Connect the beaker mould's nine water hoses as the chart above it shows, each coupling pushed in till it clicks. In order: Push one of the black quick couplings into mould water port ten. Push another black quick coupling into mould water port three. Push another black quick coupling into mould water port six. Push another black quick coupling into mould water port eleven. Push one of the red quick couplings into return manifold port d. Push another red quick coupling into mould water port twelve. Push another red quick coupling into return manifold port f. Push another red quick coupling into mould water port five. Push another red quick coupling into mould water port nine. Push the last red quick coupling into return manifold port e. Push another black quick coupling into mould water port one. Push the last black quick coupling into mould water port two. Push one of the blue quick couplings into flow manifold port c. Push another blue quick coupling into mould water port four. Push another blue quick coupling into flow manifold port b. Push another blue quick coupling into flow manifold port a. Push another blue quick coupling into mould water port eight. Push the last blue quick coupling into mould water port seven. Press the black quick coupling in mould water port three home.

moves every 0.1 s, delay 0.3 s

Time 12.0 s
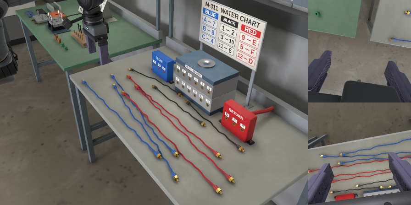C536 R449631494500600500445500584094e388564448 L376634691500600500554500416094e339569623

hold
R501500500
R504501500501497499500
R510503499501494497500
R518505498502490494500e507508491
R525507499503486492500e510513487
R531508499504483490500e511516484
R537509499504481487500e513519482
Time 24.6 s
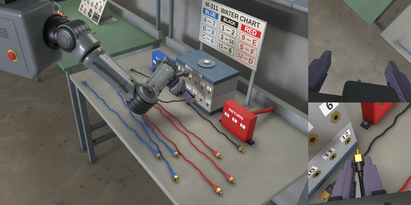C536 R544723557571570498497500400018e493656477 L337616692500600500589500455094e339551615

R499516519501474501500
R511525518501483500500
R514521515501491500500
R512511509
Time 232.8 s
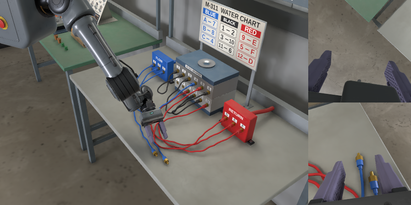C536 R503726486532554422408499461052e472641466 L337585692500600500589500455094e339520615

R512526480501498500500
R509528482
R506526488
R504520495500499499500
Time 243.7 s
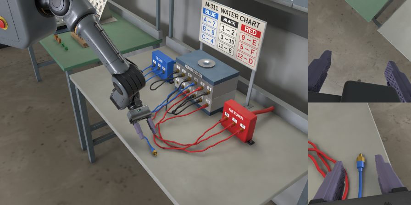C536 R494731494539556427412499453049e472645472 L337585692500600500589500455094e339520615

R502516497500501499500
R501509500
hold
hold
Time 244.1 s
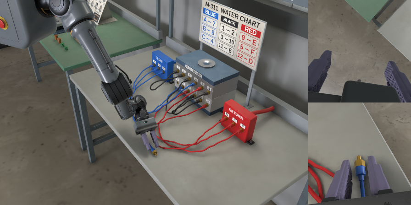C536 R497743488533554423408499460029e463652474 L337585692500600500589500455094e339520615

R501500500500500500471
hold
hold
hold
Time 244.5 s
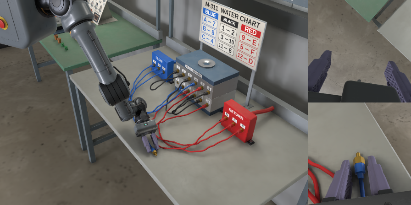C536 R497744488533554423408500460029e463653475 L337585692500600500589500455094e339520615

hold
hold
hold
hold
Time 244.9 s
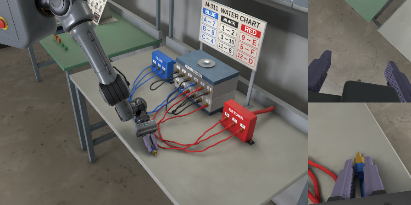C536 R497744488533554423408500460018e463653475 L337585692500600500589500455094e339520615

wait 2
R501490502
R502478507501499500500
R505464518503497501500
R507455529506494503500
R508454536510487506500e530468489
R508457541514480509500e523470487
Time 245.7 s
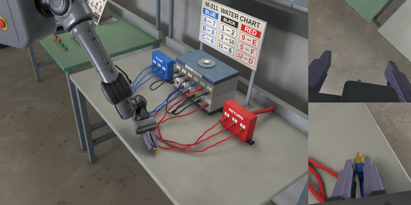C536 R498737491534556424409500459018e470647472 L337585692500600500589500455094e339520615

R508465549513475510500
R508472557511473509500
R508479562508473507500
R509485563505475505500
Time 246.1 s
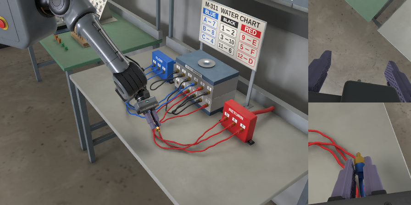C536 R501718508543571445421500439018e480635467 L337585692500600500589500455094e339520615

R509489565503476504500
R508490565502476503500e498517524
R508491565501477501500e499517528
R508492565501477499500
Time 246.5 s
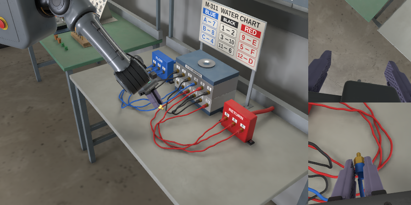C536 R505710535552580471451500413018e479639472 L337585692500600500589500455094e339520615

R507492565501477499500
R508492564500476497500
R508492565501474495500
R508492564502473492500
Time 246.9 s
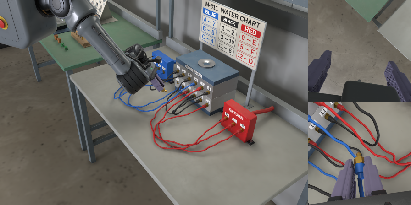C536 R508706563558581491484500401018e478646484 L337585692500600500589500455094e339520615

R507494558503473488500e510497521
R507498551505473485500
R506514538507476485500
R506532525508481486500
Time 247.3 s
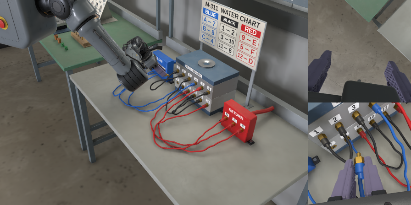C536 R512702591565575516523500403018e481648496 L337585692500600500589500455094e339520615

R505548512506488491500
R505556504503495496500
R511551496
R517539490
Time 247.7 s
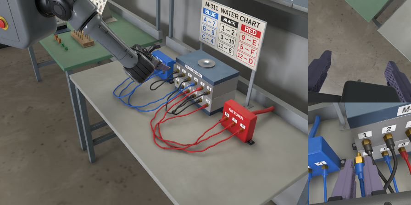C536 R515711607569557543553500415018e483647503 L337585692500600500589500455094e339520615

R519522490
R515508494
R509501498
hold
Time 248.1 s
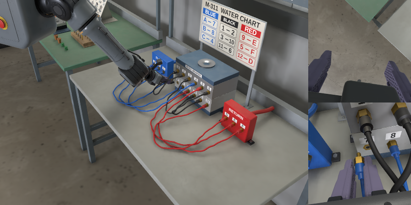C536 R521730605570555546555500416018e478651507 L337585692500600500589500455094e339520615

R501500500
hold
hold
hold
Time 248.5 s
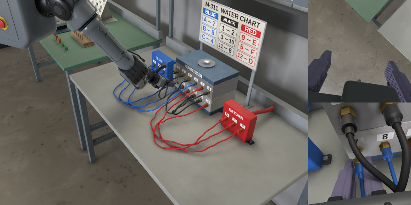C536 R524731604570555546555501416018e478651506 L337585692500600500589500455094e339520615

R503501502
R506502504
R508501505
R510500505
R511498506
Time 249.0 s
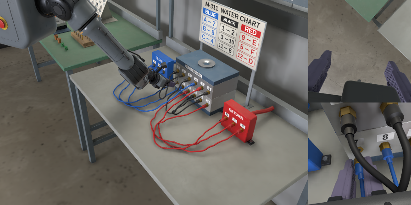C536 R525732605570555546555501416018e478651508 L337585692500600500589500455094e339520615

R512496507500501499500
R515494508
R516493508501500498500
R519492510502500497500
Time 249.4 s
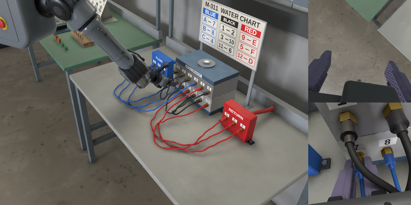C536 R527732607570555545554500416018e478651510 L337585691500600500589500455094e339520615

R521491511
R519490510
R518490509
hold
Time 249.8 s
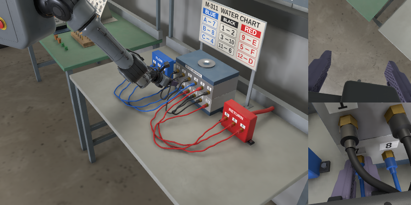C536 R529732607570555545554500416018e478651511 L336586691500600500589500455094e339520615

hold
R511494506501500499500
R505497503
R501499501500500500500
R499501500
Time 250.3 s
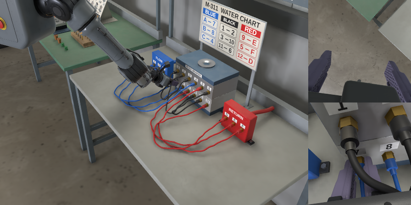C536 R529732607570555545554500416018e478651511 L336586691500600500589500455094e339520615

R498501499
hold
hold
R498501499499500501511
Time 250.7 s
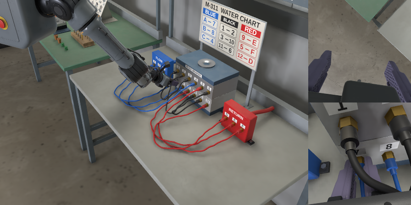C536 R529732607570555545554500416018e478651511 L337585692500600500589500455094e339520615

hold
R498501499
hold
hold
hold
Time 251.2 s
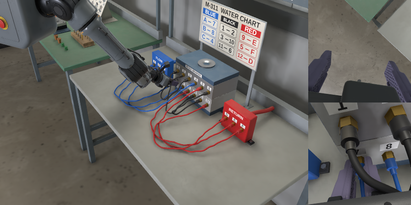C536 R529732608571555545554500416018e478651511 L337585692500600500589500455094e339520615

R500499498
R494495495
R486489490
R473479482
